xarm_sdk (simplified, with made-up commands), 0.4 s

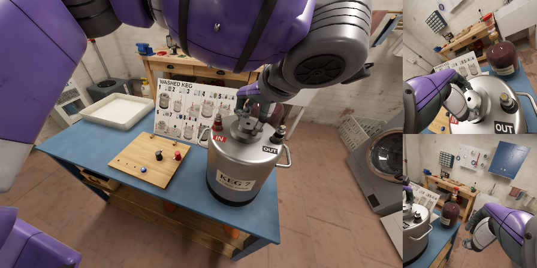R 435 -315 392, 17 32 -93, 97 10 21, 20, tips 15 29 125, 24 64 125, 6 64 125, -10 40 66. L 483 -7 299, 0 0 -100, -87 -49 0, 45, tips 16 -20 124, 24 -79 125, 6 -80 125, -10 -40 66. Base. Head 18 43. Camera 176 26 523, 70 23 -68, 32 -95 0
right.set_servo_cartesian([435.3, -314.5, 391.9, 167.0, -17.2, 99.7])
right.set_gripper_position(178)
right.move_thumb(15.4, 29.2, 124.6)
right.move_index(23.7, 64.3, 125.2)
right.move_middle(6.0, 64.3, 125.4)
right.move_ring(-9.9, 40.3, 65.7)
left.set_servo_cartesian([482.7, -6.8, 299.3, 179.8, 0.1, -60.3])
left.set_gripper_position(395)
left.move_thumb(15.6, -20.2, 124.3)
left.move_index(23.5, -79.4, 125.2)
left.move_middle(6.1, -80.3, 125.3)
left.move_ring(-10.2, -39.9, 65.8)
base.move(0.0, 0.0, 0.0)
head.move(18.5, 42.6)

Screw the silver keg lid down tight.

right.set_servo_cartesian([435.4, -314.3, 391.9, 167.1, -17.1, 99.7])
right.set_gripper_position(177)
right.move_thumb(15.4, 29.0, 124.6)
right.move_index(23.5, 64.7, 125.5)
right.move_middle(6.0, 64.2, 125.4)
right.move_ring(-9.9, 40.3, 65.8)
left.set_servo_cartesian([482.1, -5.6, 300.2, 179.8, -0.2, -111.2])
left.set_gripper_position(214)
left.move_thumb(16.4, -38.0, 120.5)
left.move_index(22.5, -70.2, 124.2)
left.move_middle(6.2, -69.9, 123.4)
left.move_ring(-10.2, -40.0, 61.7)
base.move(0.1, 0.0, 0.0)
